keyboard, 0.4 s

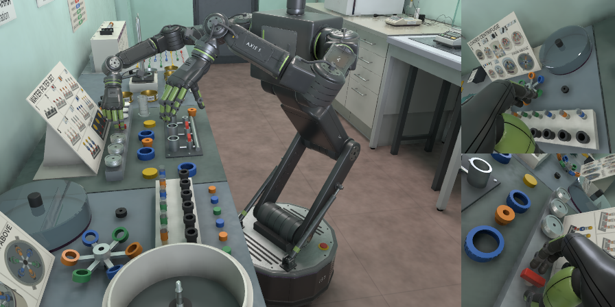R -411 576 1308, 0 100 0, 16 0 -99, 30, tips 15 24 124, 24 69 125, 6 69 125, -10 40 66, -21 39 60. L -122 364 924, 0 100 0, 76 0 65, 96, tips 15 12 123, 21 -106 124, 4 -106 125, -13 -107 122, -28 -104 102. Base. Camera 1409, 0 47 88, 100 -1 0

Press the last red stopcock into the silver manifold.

R> x18 thumb 0 11 0 index 0 -13 1 middle 0 -12 0
